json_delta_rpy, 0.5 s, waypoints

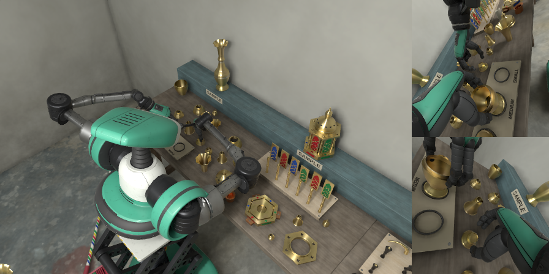R 475 194 51, 1 0 -100, 52 85 0, 48, tips 15 15 124, 23 78 125, 6 78 125, -10 40 66, -21 39 59. L 374 332 88, 3 1 -100, -65 76 -2, 61, tips 15 -7 124, 24 -83 125, 6 -84 125, -10 -43 56, -22 -41 51. Base. Camera -198 -687 1208, 43 53 -73, 73 -68 -7

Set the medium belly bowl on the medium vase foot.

{"right": {"position": {"x": -0.1, "y": -0.3, "z": -24.2}, "grip": 0.38, "thumb": {"thumb_x": 0.0, "thumb_y": 6.1, "thumb_z": 0.9}, "index": {"index_x": 0.0, "index_y": -6.3, "index_z": 0.0}, "middle": {"middle_x": 0.0, "middle_y": -7.0, "middle_z": 0.0}, "ring": {"ring_x": 0.0, "ring_y": 0.1, "ring_z": 0.1}, "little": {"little_x": 0.2, "little_y": 0.0, "little_z": 0.0}}, "left": {"position": {"x": -0.2, "y": 0.0, "z": 8.0}, "grip": 0.70, "thumb": {"thumb_x": 0.4, "thumb_y": 3.6, "thumb_z": 0.0}, "index": {"index_x": 0.3, "index_y": -3.7, "index_z": 0.0}, "middle": {"middle_x": 0.0, "middle_y": -3.2, "middle_z": 0.2}, "ring": {"ring_x": -0.3, "ring_y": 0.2, "ring_z": 0.1}, "little": {"little_x": 0.4, "little_y": 0.0, "little_z": 0.0}}, "base": {"forward": -0.1, "left": 0.0, "turn_left": 0.0}}
